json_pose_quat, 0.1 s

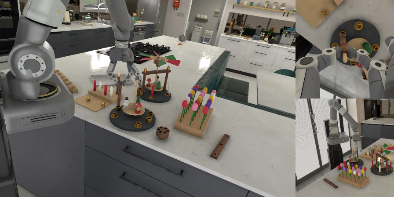R 458 158 180, 6 -1 -100, 96 -28 6, 9, tips 0 -18 175, 30 95 176, 0 14 177, -30 95 176. Base. Camera -23 -698 569, 56 71 -43, 82 -56 14
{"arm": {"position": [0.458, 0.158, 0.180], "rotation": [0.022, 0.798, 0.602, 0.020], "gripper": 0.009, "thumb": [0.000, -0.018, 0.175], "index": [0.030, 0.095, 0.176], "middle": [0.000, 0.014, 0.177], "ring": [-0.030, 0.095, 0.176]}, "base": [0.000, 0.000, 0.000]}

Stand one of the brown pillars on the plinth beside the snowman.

{"arm": {"position": [0.458, 0.159, 0.177], "gripper": 0.000, "thumb": [0.000, 0.008, 0.161], "middle": [0.000, -0.027, 0.153]}}
